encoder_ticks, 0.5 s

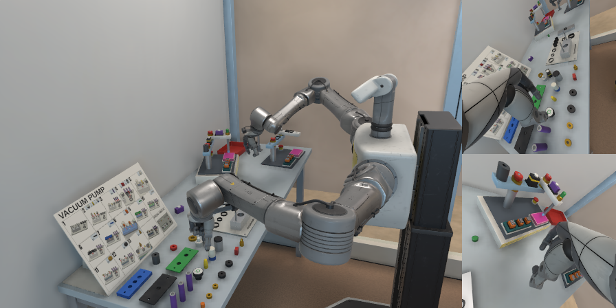R joints 93 79 -96 125 68 -87 114, 599 -358 926, -10 1 -100, 67 -74 -8, 24, tips 15 23 122, 17 79 123, 7 47 80, -11 43 71. L joints 55 97 -51 120 112 -50 -20, 545 377 932, 0 0 -100, -59 81 0, 18, tips 15 -27 134, 17 -75 135, 7 -47 80, -11 -44 71. Torso joints 598. Base. Camera 145 1240 1583, 31 -88 -36, -95 -31 -5
3108,2944,959,3473,2822,1056,3349,24,15,23,122,17,79,123,7,47,80,-11,43,71,2673,3153,1465,3417,3325,1475,1818,18,15,-27,134,17,-75,135,7,-47,80,-11,-44,71,598,0,0,2048

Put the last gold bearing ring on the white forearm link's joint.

3111,2788,969,3453,2802,1109,3307,25,15,22,122,17,79,123,7,47,80,-11,43,71,2673,3153,1466,3417,3326,1475,1818,18,15,-27,134,17,-75,136,7,-47,80,-11,-44,71,597,0,0,2048
